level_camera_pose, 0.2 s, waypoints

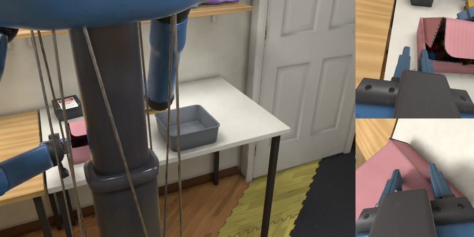R -358 710 1327, -72 64 -26, 25 59 76, 54. L -453 680 1082, -24 39 89, 97 0 26, 20. Base. Camera 1584, -1 48 88, 100 3 0
R411677582428564474525559576054 L387670520476539589597500526020 B500500500

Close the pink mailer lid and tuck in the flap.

R411678582428564474525559576053 L389663518478563574596500529020
